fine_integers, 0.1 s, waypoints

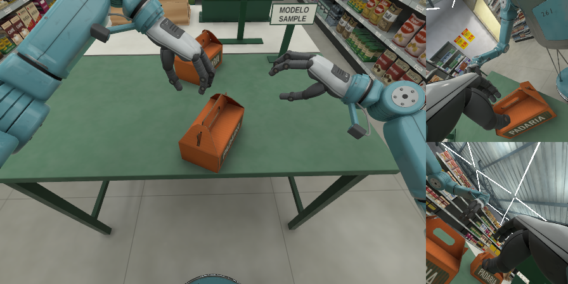R 574 -162 182, 41 71 -57, 29 49 82, 53, tips 15 13 125, 21 80 125, 4 81 125. L 549 53 192, -2 -10 -99, 26 96 -10, 42, tips 15 -18 124, 21 -75 125, 4 -75 125. Base. Head 0 53. Camera 179 0 467, 61 0 -79, 0 -100 0
57446,-16158,18229,6812,25010,13042,5252,1550,1283,12472,2113,8009,12544,393,8062,12525,54904,5251,19204,-4148,-31024,1620,4163,1495,-1823,12428,2081,-7479,12517,362,-7493,12506,0,0,0,10,9183

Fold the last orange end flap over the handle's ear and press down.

57537,-16064,18199,6814,25009,13040,5292,1535,1319,12470,2067,7991,12544,393,8024,12449,54975,8914,20368,-982,-31360,1618,4132,1486,-1822,12421,2085,-7466,12518,365,-7500,12502,-22,30,2,-34,9189
